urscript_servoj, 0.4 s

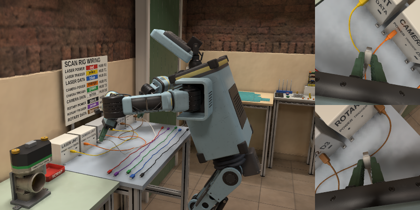R joints 111 49 -101 111 -121 81 -84, 535 -278 913, 36 -21 -91, -49 -87 1, 16. L joints 109 40 -98 108 -120 89 -72, 533 225 915, 33 26 -91, 61 -79 -1, 16. Torso joints 441. Base. Camera -290 1531 1454, 35 -91 -23, -93 -36 1
servoj([1.9344, 0.8619, -1.7582, 1.9320, -2.1069, 1.4142, -1.4687]) # right
rq_move(219) # right
servoj([1.9016, 0.6949, -1.7074, 1.8844, -2.0875, 1.5555, -1.2553]) # left
rq_move(218) # left
set_torso([0.441])
set_base([0.000, 0.000, 0.0000])

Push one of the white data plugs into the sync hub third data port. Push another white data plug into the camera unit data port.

servoj([1.9446, 0.7952, -1.7707, 1.8192, -2.0776, 1.2792, -1.7117]) # right
rq_move(255) # right
servoj([1.9034, 0.5896, -1.7059, 1.7597, -2.0924, 1.4195, -1.5331]) # left
rq_move(255) # left
set_base([0.000, 0.000, 0.0001])
